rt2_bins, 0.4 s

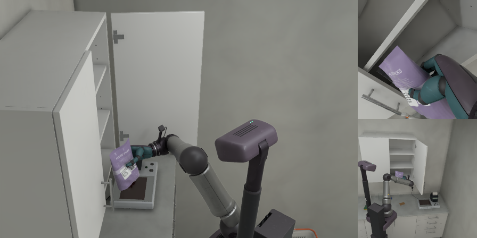R 517 138 1393, -25 96 -9, 97 25 1, 20, tips 16 28 125, 21 63 125, 4 64 125, -13 59 122, -27 60 110. Camera -453 1007 2428, 53 -66 -54, -77 -64 3

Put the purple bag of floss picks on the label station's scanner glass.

0 127 127 127 128 128 128 211 128 128 128 128 128 128 128 128 128 128 128 128 128 128 128
